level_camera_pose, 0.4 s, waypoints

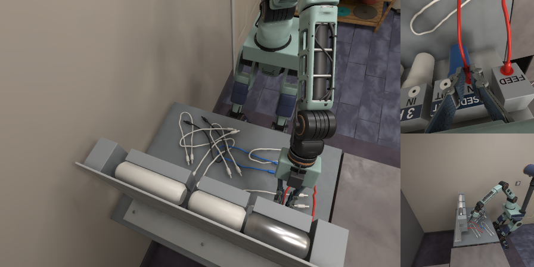R 137 728 142, -16 89 -43, 93 -1 -37, 12. Base. Camera 948, -12 87 47, 99 14 0
R534682285484589457593499463012 B500500500

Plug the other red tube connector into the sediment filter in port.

R534682283483588455593500464000
